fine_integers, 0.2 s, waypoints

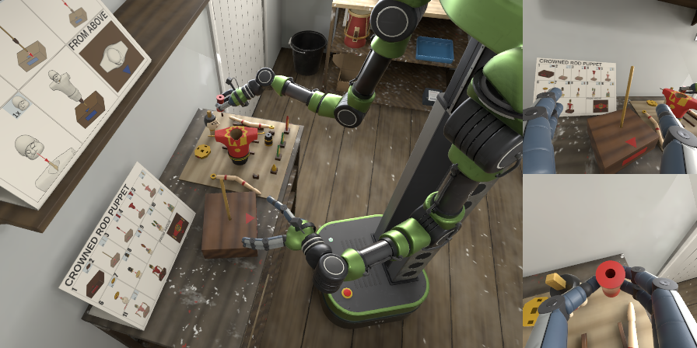R 587 -532 883, 66 -49 -57, -59 -81 1, 20, tips 0 -18 144, 12 18 146, -12 20 146. L 518 129 1019, 82 -57 -9, -57 -82 0, 126, tips 0 75 145, 12 -74 147, -12 -74 147. Base. Camera 560 616 1877, -7 -60 -80, -99 15 -4
58725,-53222,88280,24227,-7837,12706,1997,0,-1840,14397,1151,1779,14609,-1152,1954,14604,51799,12882,101884,19681,-6150,17985,12610,0,7516,14544,1151,-7407,14654,-1151,-7407,14654,0,0,0

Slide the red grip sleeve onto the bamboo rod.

58947,-48433,92713,24729,-6999,12847,544,0,211,13477,1152,74,13930,-1152,201,13953,51812,12881,101872,19682,-6138,17972,12610,0,7519,14542,1151,-7410,14652,-1152,-7410,14652,1,12,3
